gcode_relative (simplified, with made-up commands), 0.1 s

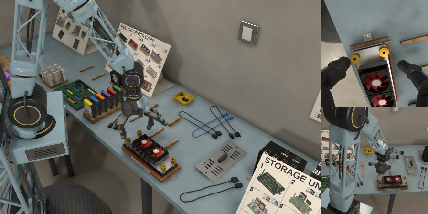R 460 -59 99, 1 1 -100, 98 18 1, 95, tips 0 -60 176, 30 125 157, 0 58 178, -30 124 157. Base. Camera 275 -1038 983, 23 76 -61, 96 -28 0

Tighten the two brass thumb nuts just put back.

G91 G1 X-0.8 Y-1.9 Z0.8 A0.0 B0.0 C2.7 S96.3
